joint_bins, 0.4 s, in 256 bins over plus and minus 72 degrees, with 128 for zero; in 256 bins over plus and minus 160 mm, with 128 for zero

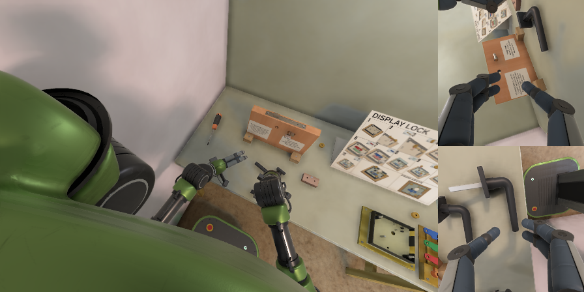R joints -43 -16 127 -28 -81 -134, 349 -39 75, 2 4 -100, -100 9 -2, 36, tips 0 -27 145, 12 26 146, -12 26 147. L joints -8 -35 127 8 -49 -38, 425 100 124, 82 -55 -15, 6 35 -94, 36, tips 0 27 145, 12 -26 147, -12 -26 146. Torso joints 637. Base. Camera 89 30 825, 43 22 -88, 46 -89 0

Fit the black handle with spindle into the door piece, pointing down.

128 128 128 128 128 126 73 128 128 128 128 128 128 128 128 128 128 128 128 128 129 126 74 128 128 128 128 128 128 128 128 128 128 128 128 128
